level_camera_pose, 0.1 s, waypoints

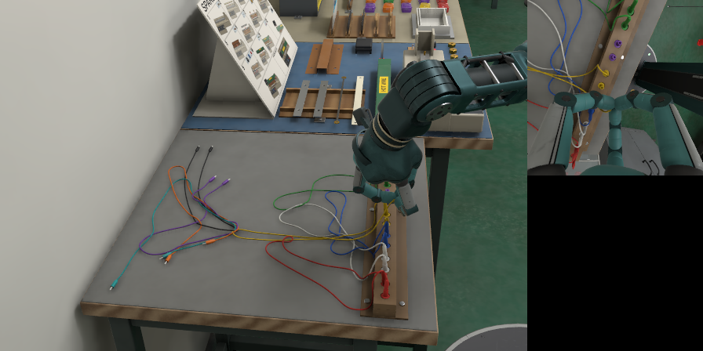R 180 598 836, 24 94 25, 95 -17 -27, 1, tips 0 -9 136, 6 4 136, -8 5 136. Base. Camera 677, -3 54 84, 100 6 0
R545650459524594525595483473001t500500500i500500500m500500500 B500500500

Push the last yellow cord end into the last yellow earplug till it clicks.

R546653459528591529594480471004t500514489i482490481m519489482 B500500501
